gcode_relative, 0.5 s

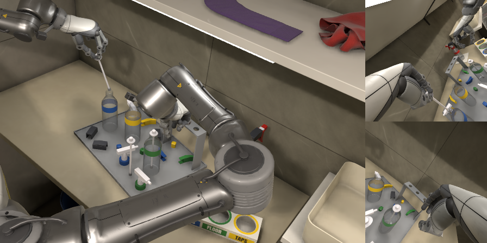R 621 16 247, 9 7 -99, 97 24 10, 26, tips 15 29 134, 26 71 135, 7 71 135, -11 43 71. L 572 358 348, 34 -1 -94, -81 50 -30, 1, tips 17 -41 134, 26 -56 135, 6 -60 135, -11 -47 60. Base. Camera 29 -606 976, 55 55 -63, 75 -65 10

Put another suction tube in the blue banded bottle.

T1 G91 G1 X0.0 Y0.0 Z0.0 A0.0 B0.0 C0.0 S25.9
T2 G91 G1 X14.0 Y2.6 Z-55.4 A-0.2 B1.3 C-0.5 S0.0
